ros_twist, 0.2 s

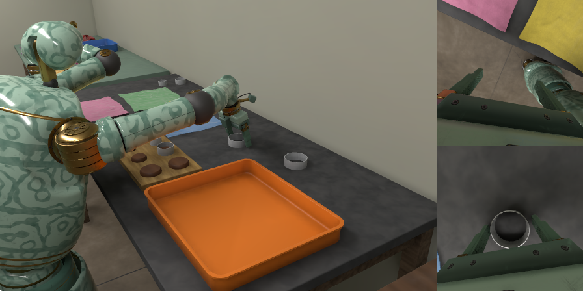R 747 -115 17, 27 -1 -96, -5 -100 0, 88. L 276 469 133, 0 0 -100, 0 -100 0, 110. Base. Camera -148 -1113 606, 57 71 -41, 77 -64 -4

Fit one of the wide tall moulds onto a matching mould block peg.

right_twist: {linear: {x: -0.002, y: 0.004, z: 0.000}, angular: {x: 0.00, y: 0.00, z: 0.00}}
right_gripper: {position: 0.085}
left_twist: {linear: {x: 0.000, y: 0.000, z: 0.000}, angular: {x: 0.00, y: 0.00, z: 0.00}}
left_gripper: {position: 0.110}
cmd_vel: {linear: {x: 0.000, y: 0.000}, angular: {z: 0.00}}
